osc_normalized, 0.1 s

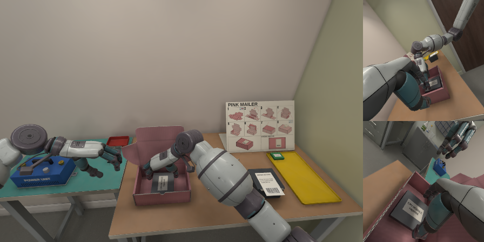R 677 182 72, 21 5 -98, -20 98 1, 100, tips 22 -3 154, 29 118 155, 6 118 154. L 567 359 200, 15 -32 -94, -39 85 -35, 50, tips 21 -23 153, 30 -93 154, 6 -93 155. Base. Head 9 32. Camera 193 15 686, 83 14 -53, 16 -99 0

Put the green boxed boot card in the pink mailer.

[-0.031, -0.024, 0.082, 0.000, 0.000, 0.000, -0.38, -0.003, 0.022, 0.000, 0.003, -0.021, 0.000, 0.000, -0.023, 0.000, 0.000, 0.000, 0.000, 0.000, 0.000, 0.000, 0.16, 0.000, 0.000, 0.000, 0.000, 0.000, 0.000, 0.000, 0.000, 0.000, 0.000, 0.000, 0.000, 0.000, 0.000]
